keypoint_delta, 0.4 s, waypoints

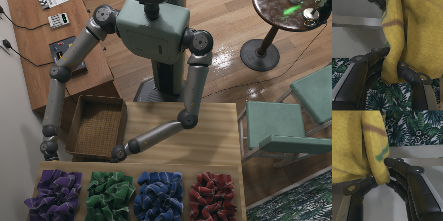R -501 1077 26, 32 11 -94, 4 -99 -10, 5, tips 0 -16 146, 23 2 147, 0 7 148, -23 1 146. L -365 1086 20, -52 12 -85, 7 99 10, 7, tips 0 15 145, 23 -3 147, 0 -10 148, -23 -7 147. Base. Camera 2008, -2 93 38, 100 3 0

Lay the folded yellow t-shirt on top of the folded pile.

R505519576491570527495584516t500516494i500493497m500489495r500496498 L496517577516570524510588514t500484493i500509496m500510496r500507497 B500500500
